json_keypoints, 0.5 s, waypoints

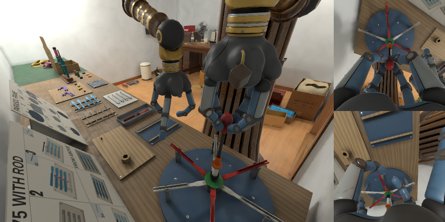R 479 -236 158, 0 0 -100, -17 99 0, 27, tips 0 -23 162, 146 0 157, 0 23 163, -146 0 158. L 624 -41 276, 0 0 -100, 73 -68 0, 19, tips 0 19 178, 19 0 178, 0 -19 178, -20 0 178. Base. Camera 930 -41 484, -76 -37 -53, -41 91 -5
{"right": {"points": [478.8, -235.9, 278.4, 482.8, -259.2, 158.4, 474.9, -212.8, 158.4], "thumb": [0.0, -23.4, 162.5], "index": [146.2, -0.2, 157.2], "middle": [0.2, 23.3, 162.6], "ring": [-145.6, -0.1, 157.9]}, "left": {"points": [624.5, -40.2, 395.8, 638.3, -54.0, 275.8, 609.7, -27.2, 275.8], "thumb": [0.0, 19.3, 177.8], "index": [19.0, -0.1, 178.1], "middle": [0.0, -19.4, 177.5], "ring": [-19.6, -0.1, 178.1]}, "base": [0.0, 0.0, 0.000]}

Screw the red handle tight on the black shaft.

{"right": {"points": [478.6, -236.2, 278.3, 482.9, -259.4, 158.3, 474.9, -212.7, 158.3], "thumb": [0.0, -23.5, 162.6], "index": [145.5, -0.2, 157.0], "middle": [0.2, 23.1, 162.1], "ring": [-145.5, -0.1, 158.5]}, "left": {"points": [624.6, -41.2, 396.1, 622.6, -52.8, 276.1, 625.6, -28.6, 276.2], "thumb": [0.0, 6.2, 170.6], "index": [-0.9, 0.1, 166.2], "middle": [-0.1, -0.5, 166.5], "ring": [1.0, 0.1, 166.0]}, "base": [0.1, 0.1, 0.000]}
